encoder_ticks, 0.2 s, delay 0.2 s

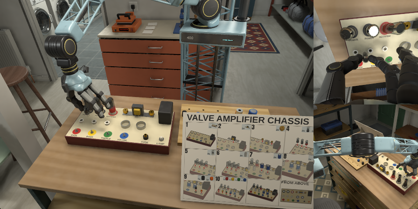R joints 57 66 54 74 -49 67 -92, 772 -401 138, -1 8 -100, -1 100 8, 13, tips 0 -20 174, 30 94 176, 0 16 177, -30 95 176. Torso joints 558. Base. Camera 1363 160 708, -74 -29 -61, -33 94 -5
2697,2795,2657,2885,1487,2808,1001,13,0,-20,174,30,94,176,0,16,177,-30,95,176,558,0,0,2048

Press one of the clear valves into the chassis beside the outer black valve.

2688,2833,2650,2817,1476,2822,922,0,0,8,161,30,94,176,0,-26,151,-30,94,176,558,0,0,2048
